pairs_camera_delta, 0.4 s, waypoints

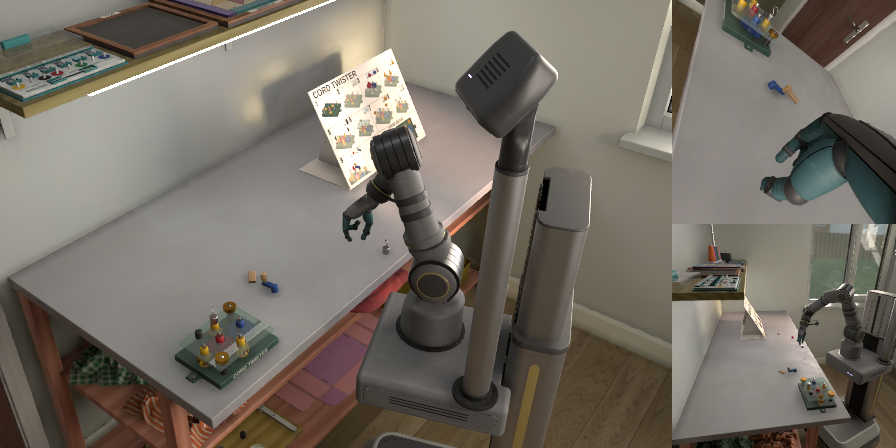R 51 31 1774, -1 82 57, -98 10 -16, 11, tips 13 23 105, 13 56 105, 5 36 62. Base. Camera 1110, 0 -82 -57

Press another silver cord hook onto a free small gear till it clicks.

position x=+74 y=-9 z=+44 rotation rx=-0.1 ry=-0.6 rz=-1.7 grip=-1 thumb thumb_x=+0 thumb_y=-1 thumb_z=+0 index index_x=+0 index_y=+0 index_z=+0 middle middle_x=+0 middle_y=+0 middle_z=+0 | base forward=+0 left=+0 turn_left=+0.0
